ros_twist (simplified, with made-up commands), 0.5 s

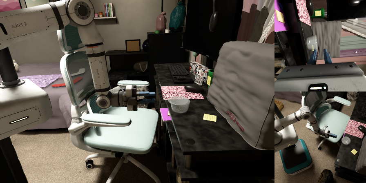R 269 605 69, 71 71 1, -1 0 100, 22. Camera 731 73 390, -67 63 -38, 70 71 -4

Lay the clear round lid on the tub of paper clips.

twist: {linear: {x: -0.017, y: -0.017, z: 0.016}, angular: {x: 0.00, y: 0.00, z: 0.00}}
gripper: {position: 0.022}
